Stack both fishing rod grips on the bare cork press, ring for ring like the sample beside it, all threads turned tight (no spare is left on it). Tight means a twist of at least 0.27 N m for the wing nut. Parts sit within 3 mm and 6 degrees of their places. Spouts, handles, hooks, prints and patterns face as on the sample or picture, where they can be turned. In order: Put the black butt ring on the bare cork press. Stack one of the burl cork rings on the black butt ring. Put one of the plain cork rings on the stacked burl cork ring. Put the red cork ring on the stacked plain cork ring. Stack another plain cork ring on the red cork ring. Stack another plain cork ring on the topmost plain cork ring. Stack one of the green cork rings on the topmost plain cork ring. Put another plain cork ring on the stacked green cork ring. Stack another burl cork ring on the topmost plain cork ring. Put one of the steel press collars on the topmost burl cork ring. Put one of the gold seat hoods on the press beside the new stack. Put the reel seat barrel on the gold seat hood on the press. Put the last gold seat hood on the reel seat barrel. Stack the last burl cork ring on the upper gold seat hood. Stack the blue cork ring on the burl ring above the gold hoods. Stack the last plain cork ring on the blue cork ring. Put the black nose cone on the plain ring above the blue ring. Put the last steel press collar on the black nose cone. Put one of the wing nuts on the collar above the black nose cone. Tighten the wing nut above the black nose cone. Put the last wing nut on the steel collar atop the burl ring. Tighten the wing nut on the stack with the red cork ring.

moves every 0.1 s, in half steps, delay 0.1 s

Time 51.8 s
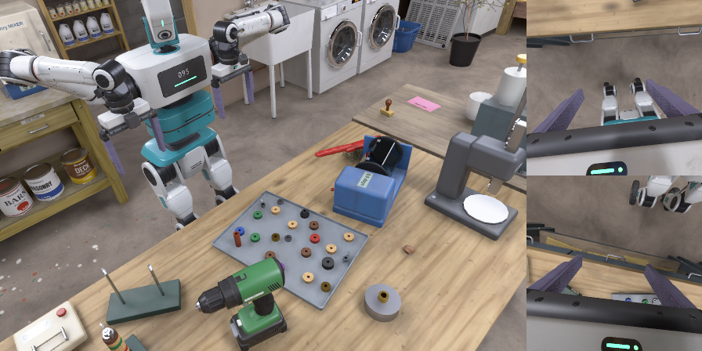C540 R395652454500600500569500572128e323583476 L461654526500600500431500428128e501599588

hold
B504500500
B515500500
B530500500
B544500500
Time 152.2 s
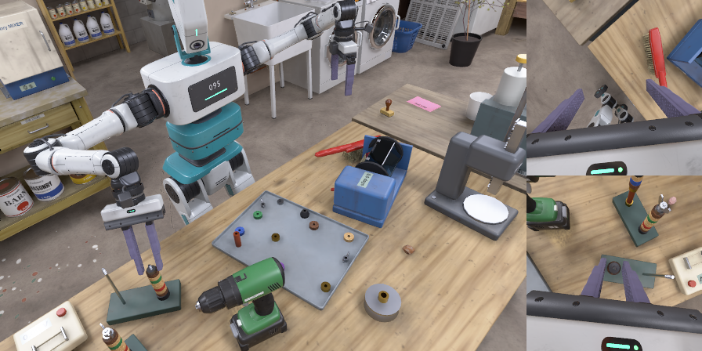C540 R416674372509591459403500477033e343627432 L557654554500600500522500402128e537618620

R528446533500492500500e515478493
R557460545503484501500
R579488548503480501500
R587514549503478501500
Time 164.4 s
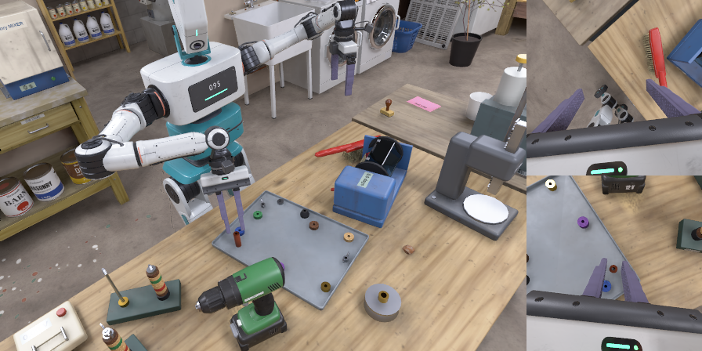C540 R463690414510591459402500478030e384624420 L557654554500600500522500402128e537618619

R500540500
R500540500
R500540500
R500536500e506508500
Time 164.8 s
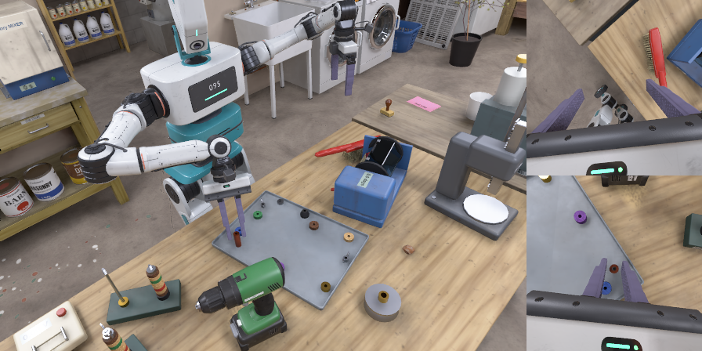C540 R463698414509591459402500478030e385628420 L557654554500600500522500402128e537618619

R498520501
R500504500
hold
R500500500500500500483
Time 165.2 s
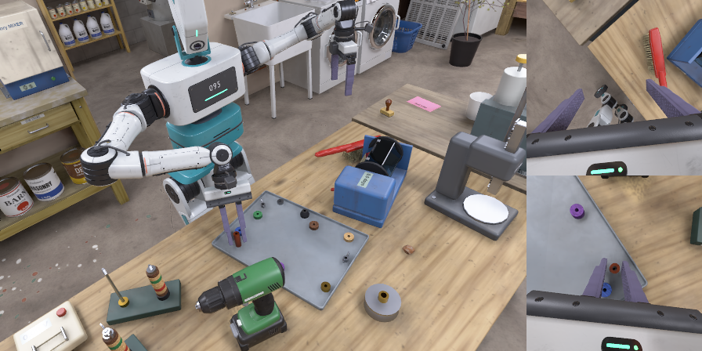C540 R462702414509591459402500478030e385628420 L557654554500600500522500402128e537618619

hold
hold
hold
hold
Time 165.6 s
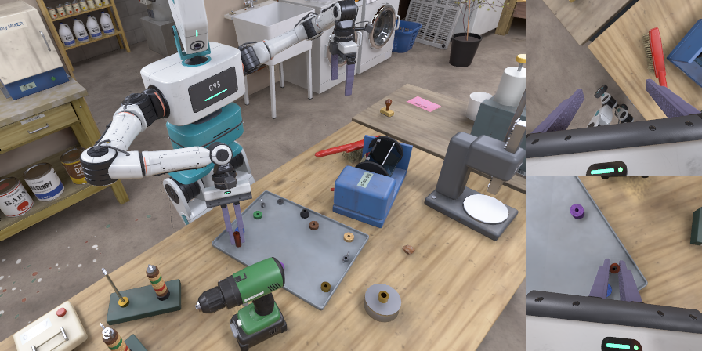C540 R462702414509591459403500478017e385628420 L557654554500600500522500402128e537618619

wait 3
R500474500
R497446499
R485424492500498500500
R469416483
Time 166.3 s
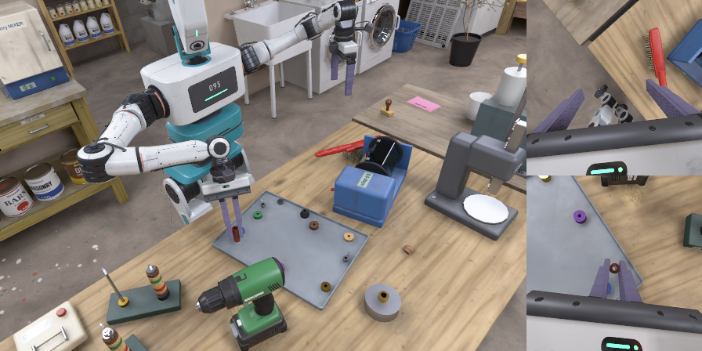C540 R461692413510591459403500477017e382625420 L557654554500600500522500402128e537618619

R446428469501498502500
R428446460501496502500
R421456456500494500500e408498521
R416460454e410502527
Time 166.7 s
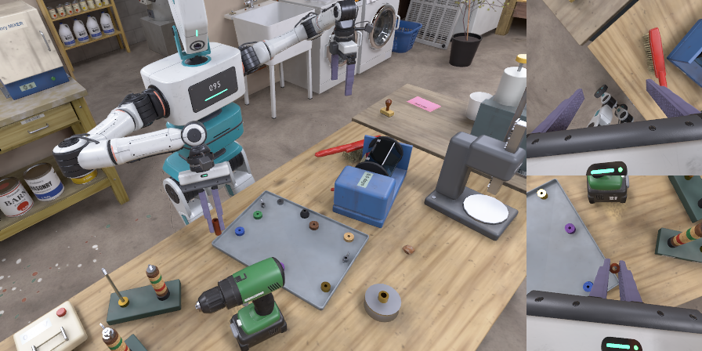C540 R447678405511591459403500474017e365623423 L557654554500600500522500402128e537618619

R416462454500496500500
R418462453499494503500
R418460455499494503500
R418458455500496500500
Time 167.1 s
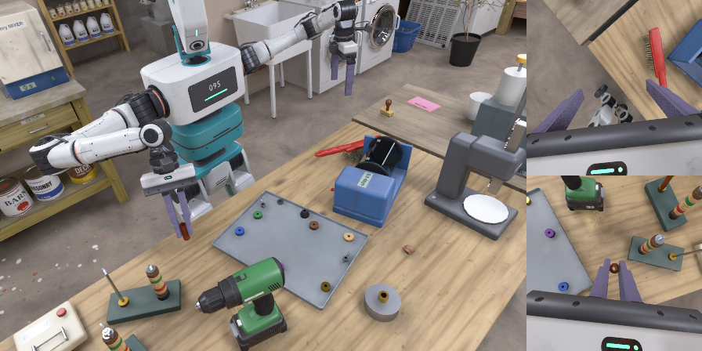C540 R429670395513591460405500470017e347626430 L557654554500600500522500402128e537618619

R418460453500496500500
R418460453498496501500
R416462454499496503500
R416464454501496502500
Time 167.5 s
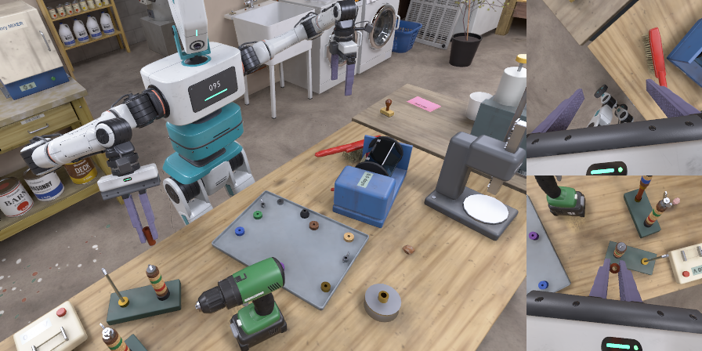C540 R413662385514591460406500467017e339629435 L557654554500600500522500402128e537618619

R416470454500494500500
R418480453498494501500
R429494462
R446504471499498503500
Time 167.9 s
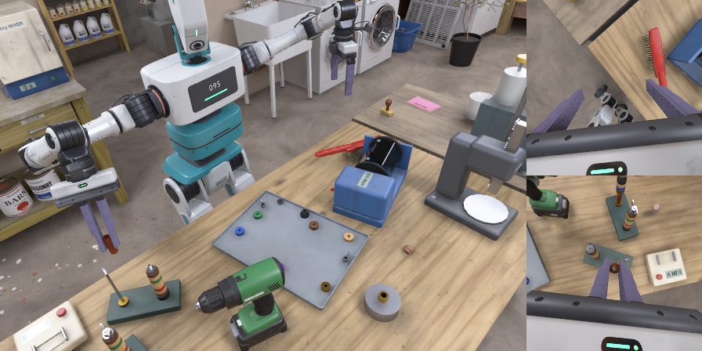C540 R393656374516591461407501463017e332633441 L557654554500600500522500402128e537618619

R472506484
hold
hold
hold
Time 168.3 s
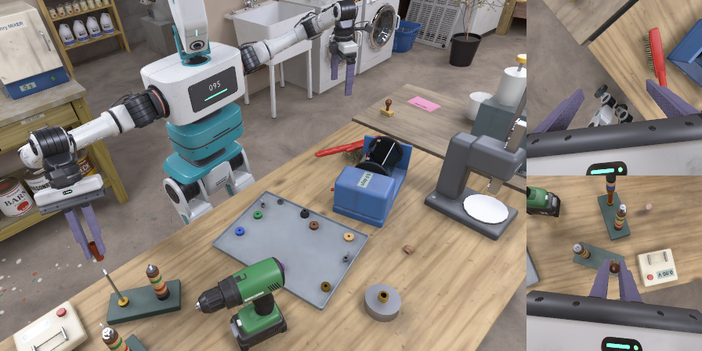C540 R389657372515591461407500462017e331633442 L557654554500600500522500402128e537618619

R506504487
R510506478
R511508475
R509508476
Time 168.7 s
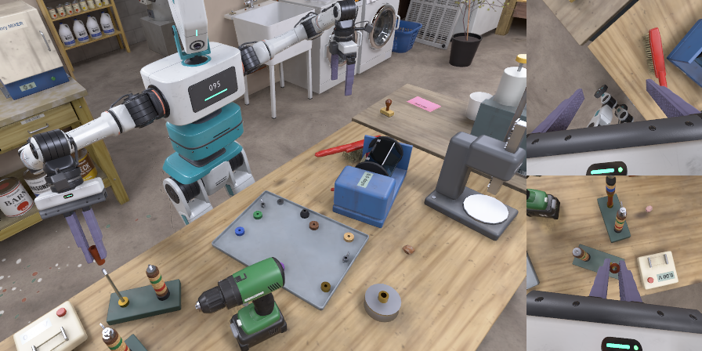C540 R391658368515591461407500462017e333632440 L557654554500600500522500402128e537618619

R506508486
R501508496499500498500
R500510500
R500510500
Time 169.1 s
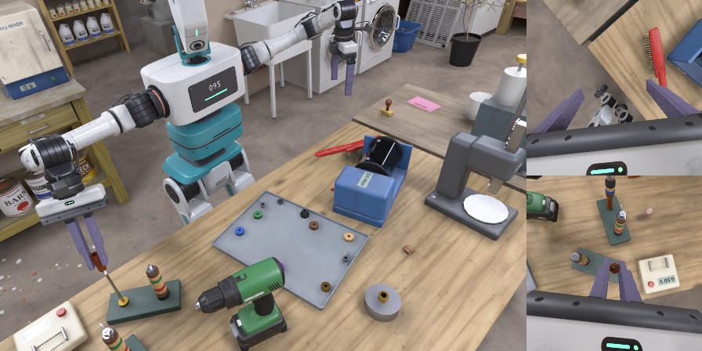C540 R392660366516591461407500462017e333632440 L557654554500600500522500402128e537618619

R500508500
hold
hold
hold
R500518500
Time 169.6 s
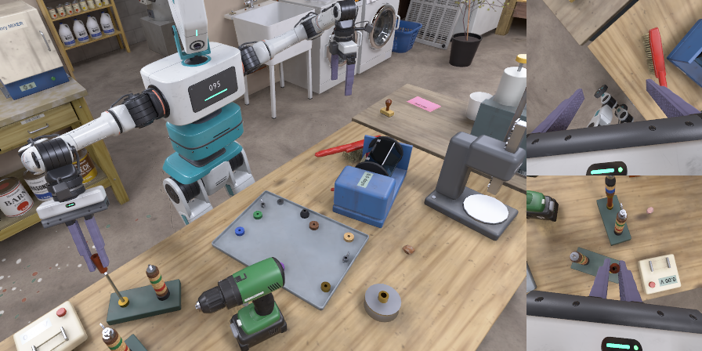C540 R392661367516591461407500462017e333632441 L557654554500600500522500402128e537618619

R500540500
R500558500
R500572500
R500600500e488518514 Le500500500
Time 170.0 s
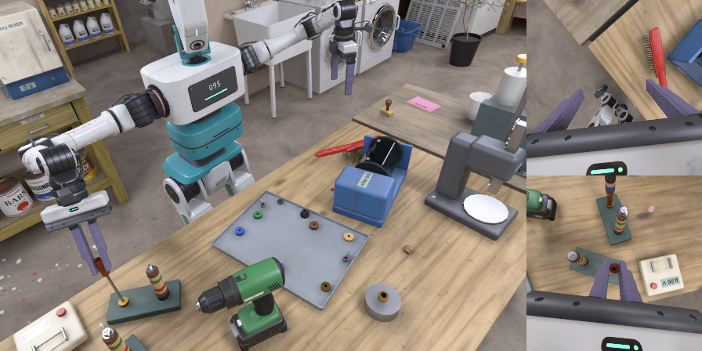C540 R392666367516590459407500462018e331633442 L557654555500600499521499402128e537618619

R502580499
R502568499
R500570500
R500560500
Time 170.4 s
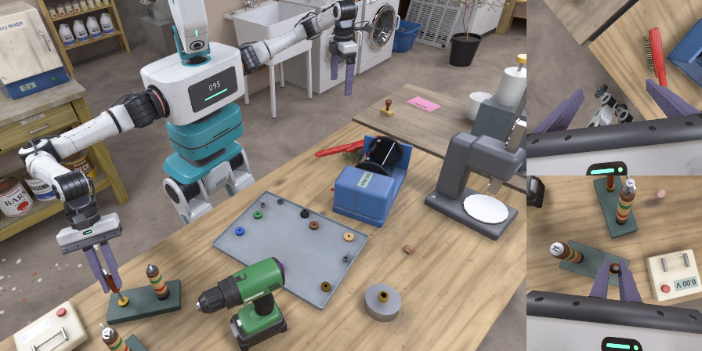C540 R392687367516591461407500462017e328636446 L557654554500600500522500402128e537618619

R500542500500500500512
R500522500
hold
hold
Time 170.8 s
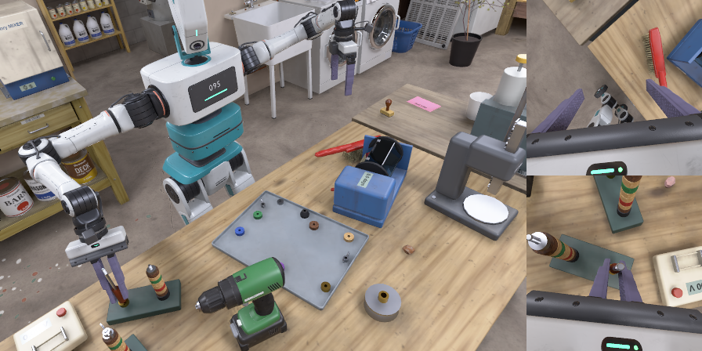C540 R392695367516591461407500462029e327636446 L557654554500600500522500402128e537618619

R500498500
hold
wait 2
R499470503
R498440507
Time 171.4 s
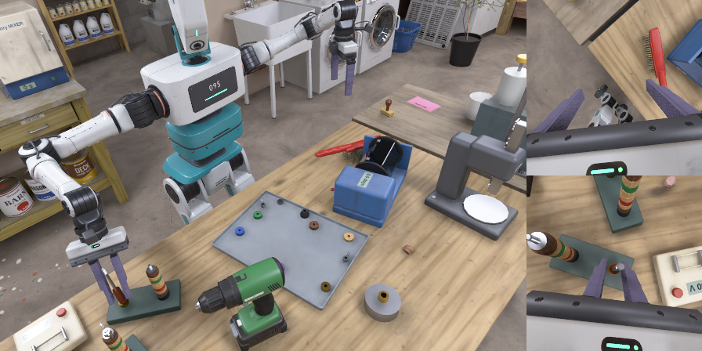C540 R392694367516591461407500462029e327636446 L557654554500600500522500402128e537618619

R497414509
R497400511
R501392510
R512398511500498500500
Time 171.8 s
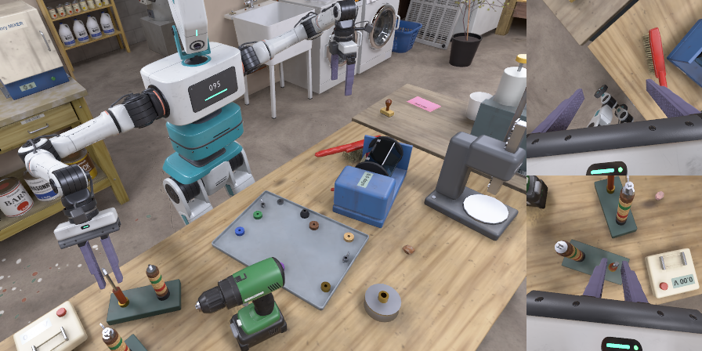C540 R391677368516590461407500462029e328636445 L557654554500600500522500402128e537618619

R545424509499496498500
R580458506497492499500
R602490503497490499500
R609514500497488497500
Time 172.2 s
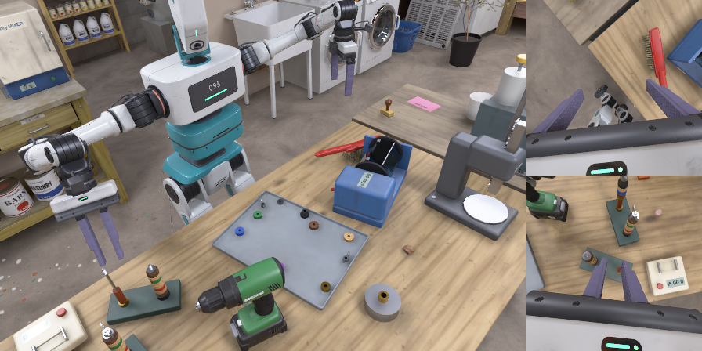C540 R401660371519590461409501459029e334632439 L557654554500600500522500402128e537618619

R609526500496488495500e543480471
R608528503494490496500e543478471
R608526503494490496500
R608530503496488495507
